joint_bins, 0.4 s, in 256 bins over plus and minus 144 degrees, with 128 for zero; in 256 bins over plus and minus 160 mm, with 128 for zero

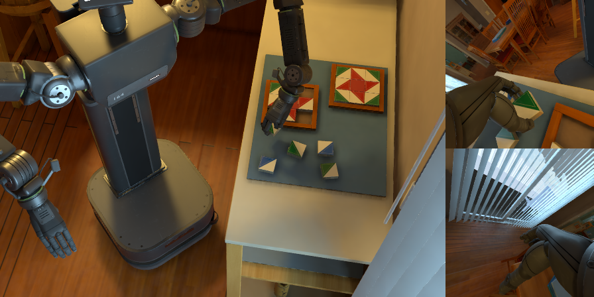R joints 16 127 -17 124 104 -39 29, 422 -380 386, 0 0 -100, 100 0 0, 81, tips 13 -10 103, 18 89 104, 3 90 105, -11 90 102, -24 88 86. L joints 78 92 -119 111 122 -36 -86, 313 352 73, 0 0 -100, -27 96 0, 46, tips 13 -10 105, 20 -69 105, 5 -69 105, -8 -34 48, -18 -34 43. Torso joints 744. Base. Camera 1101 -382 1677, -43 29 -85, 58 82 -1

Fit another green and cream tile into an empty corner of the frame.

128 128 128 128 128 128 128 255 128 128 128 128 128 128 128 128 128 128 128 128 128 128 128 128 138 124 131 127 137 135 100 128 128 128 128 128 128 128 128 128 128 127 127 128 128 128 127 128 128 128
